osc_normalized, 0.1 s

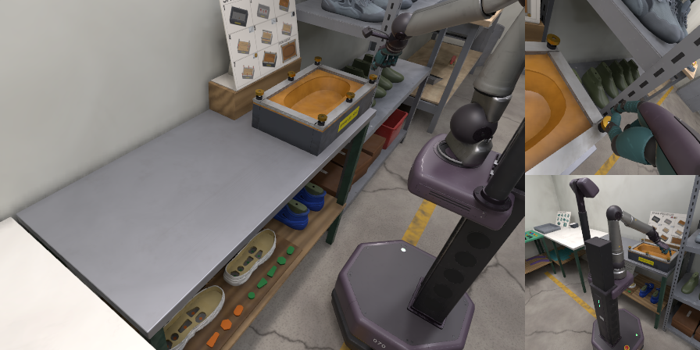R 414 -190 985, 1 0 -100, 44 -90 1, 0, tips 33 78 95, 29 110 122, 5 40 64, -10 38 58, -22 38 54. Base. Camera 57 1066 1509, 42 -64 -64, -81 -59 7

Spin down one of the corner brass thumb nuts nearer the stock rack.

[-0.009, 0.018, 0.003, -0.001, -0.001, -0.050, 1.00, 0.000, 0.000, 0.000, 0.000, 0.000, 0.000, 0.000, 0.000, 0.000, 0.000, 0.000, 0.000, 0.000, 0.000, 0.000, 0.000, 0.000, 0.000]
